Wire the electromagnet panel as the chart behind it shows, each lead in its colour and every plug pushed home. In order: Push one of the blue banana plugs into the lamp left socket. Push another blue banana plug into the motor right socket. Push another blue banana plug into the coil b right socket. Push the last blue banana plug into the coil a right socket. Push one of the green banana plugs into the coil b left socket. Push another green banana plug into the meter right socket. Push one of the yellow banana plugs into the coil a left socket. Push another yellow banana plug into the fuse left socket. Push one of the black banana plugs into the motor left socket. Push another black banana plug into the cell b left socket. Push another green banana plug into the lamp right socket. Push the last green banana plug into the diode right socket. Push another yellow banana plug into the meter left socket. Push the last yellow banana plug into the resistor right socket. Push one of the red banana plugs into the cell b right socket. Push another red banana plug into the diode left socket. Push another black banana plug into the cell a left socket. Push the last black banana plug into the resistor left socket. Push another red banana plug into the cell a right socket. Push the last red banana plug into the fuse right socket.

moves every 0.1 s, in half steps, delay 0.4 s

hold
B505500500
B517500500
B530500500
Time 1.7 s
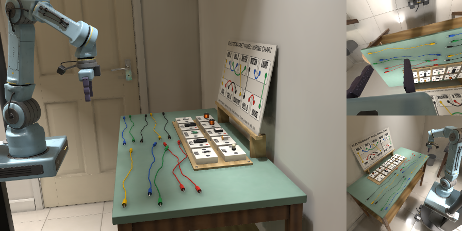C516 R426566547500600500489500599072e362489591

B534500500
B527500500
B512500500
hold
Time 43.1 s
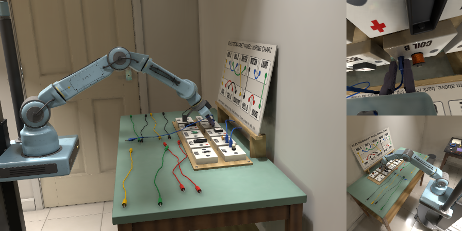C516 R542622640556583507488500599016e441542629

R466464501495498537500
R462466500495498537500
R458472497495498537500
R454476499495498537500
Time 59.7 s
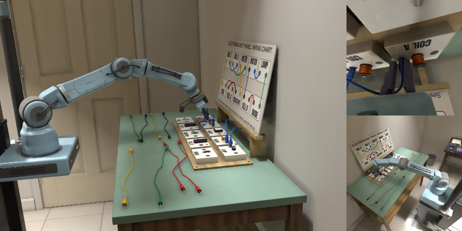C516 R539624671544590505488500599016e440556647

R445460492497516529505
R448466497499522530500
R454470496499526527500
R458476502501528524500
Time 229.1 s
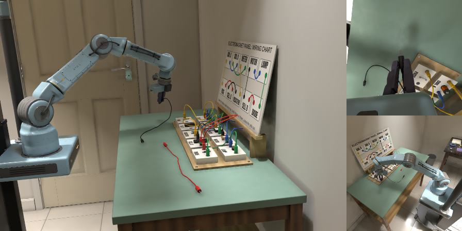C516 R483603688482597518570499571011e418530657

R534492448486472476500
R532496451489472476500
R530500457489472476500
R529504461490472474500
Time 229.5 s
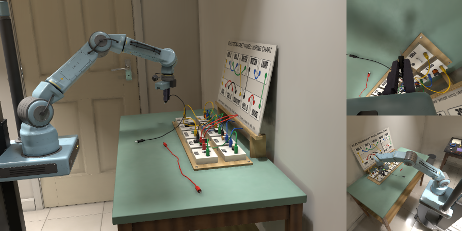C516 R491599674495600503553500585011e418528654

R526508467492472475500
R525512469493472474500
R524514473496472473500
R522518479496474473500
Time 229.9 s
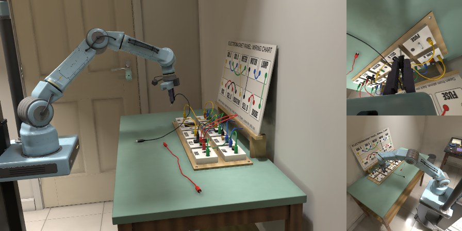C516 R498599664514599495534500594011e416524651

R519520482499474473500
R517524485499472473500
R517526485501474473500
R518534491502480476500
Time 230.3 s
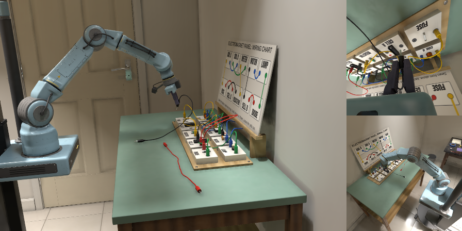C516 R504601658533594496513500599011e414520649

R518540494501486480500
R516544500502492488500
R513538500
R508524499
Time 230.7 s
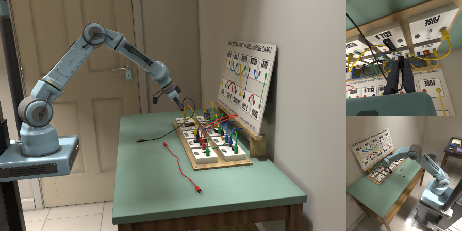C516 R508606655549587503495500600011e415517643

R504516501
hold
R500502500
hold
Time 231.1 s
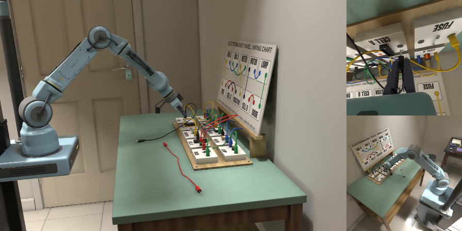C516 R511615654557582507488500599011e420521640

hold
hold
R506500499
R513502500
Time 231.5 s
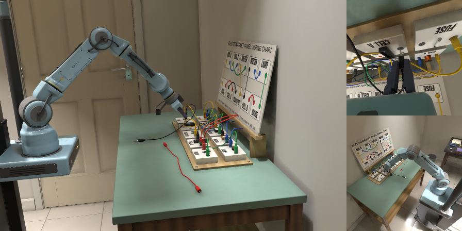C516 R512616654557582507488500599011e422522640

R513504500
R510506500
R506508499
R503510500
R500508500
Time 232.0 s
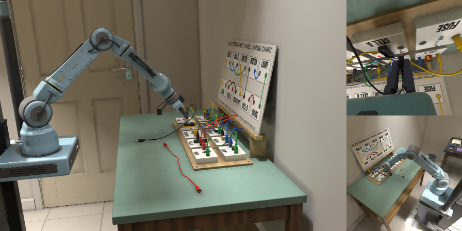C516 R514617654557582507488500599011e422523640

R500510500
R500510500
R500510500
hold
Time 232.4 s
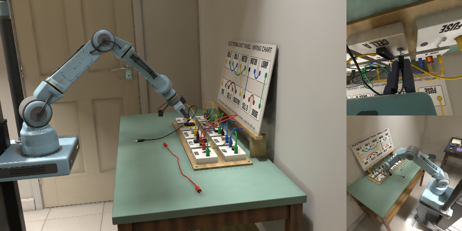C516 R515618654557582507488500599011e424524640

hold
hold
R500516500
R500526500
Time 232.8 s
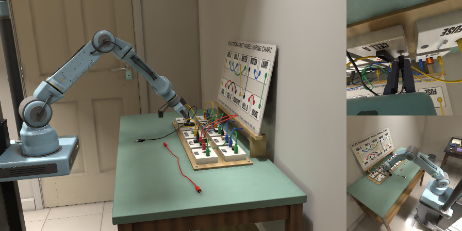C516 R515620654557582507488500599011e425525640

R500532500
R498534499
R500532500
R500528500
hold
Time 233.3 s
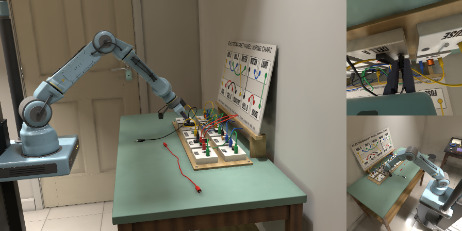C516 R515622654558581507488500599011e425526641

R500526500
R500516500
R500504500
R500502500
hold
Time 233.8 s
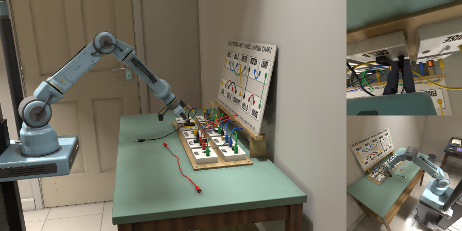C516 R515623654559581507488500599011e426527641

hold
R498502499500500500510
R498502499500500500505
hold
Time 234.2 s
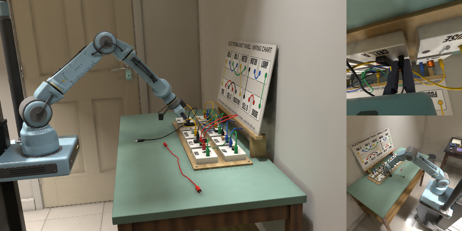C516 R515623654557582507488500599011e426527641

hold
R501500498
hold
hold
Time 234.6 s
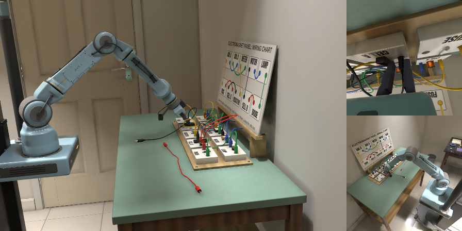C516 R514623654557582507488500599018e426526641

R490486500500500503500
R480470499499500507500
R472458500497500516500
R470460502497500526500
R468460502496500533500e479484506
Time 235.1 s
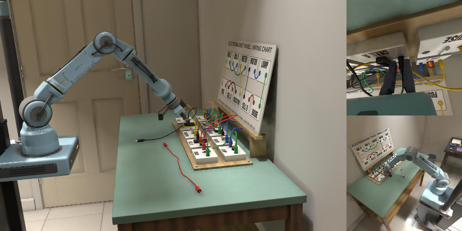C516 R514623654557582507488500599016e426526640

R467458499495500537505
R466460501494498539500
R467466496494496539500
R464472494496496540500
